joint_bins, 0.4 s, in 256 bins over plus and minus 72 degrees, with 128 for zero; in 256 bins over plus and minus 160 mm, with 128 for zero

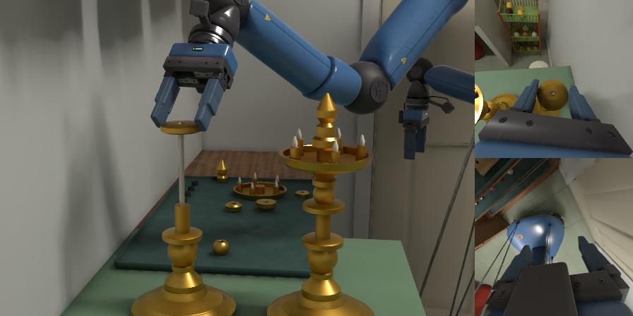R joints 0 -26 132 0 -106 0, 272 -215 843, 0 0 -100, 0 -100 0, 94. L joints 58 37 87 -26 -87 -149, 347 821 1079, -8 70 -71, 99 11 0, 59. Torso joints 693. Base. Camera -180 1589 1230, 48 -85 -22, -87 -49 0

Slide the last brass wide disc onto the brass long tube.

128 128 128 128 128 128 255 128 122 120 127 140 134 129 128 128 128 128
